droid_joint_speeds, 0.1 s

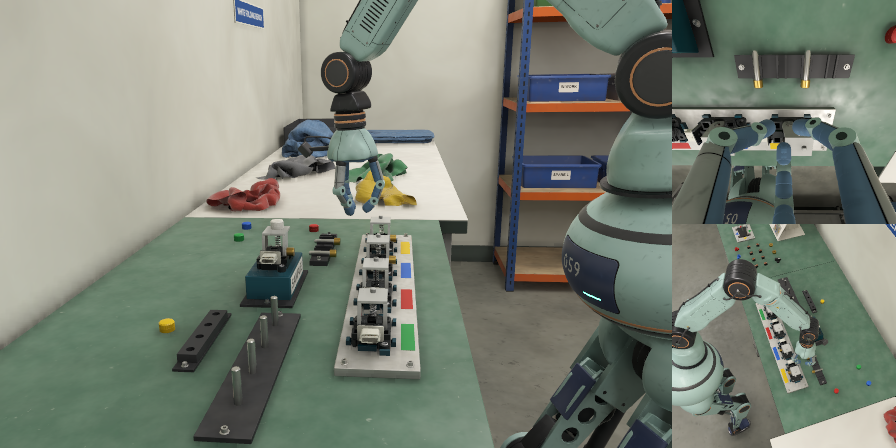R joints 34 34 104 6 40 96, 380 -275 96, -6 3 -100, -71 -71 2, 24, tips 0 -20 147, 18 10 147, -17 10 146. Torso joints 278. Base. Camera 576 793 364, -14 -95 -27, -99 15 -2

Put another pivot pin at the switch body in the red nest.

[0.08, 0.47, -0.52, -0.03, 0.13, -0.04, 0.83, 0.000, 0.000, 0.000, 0.000, 0.000, 0.000, 0.000, 0.000, 0.000, 0.000, 0.000, 0.000, 0.00]
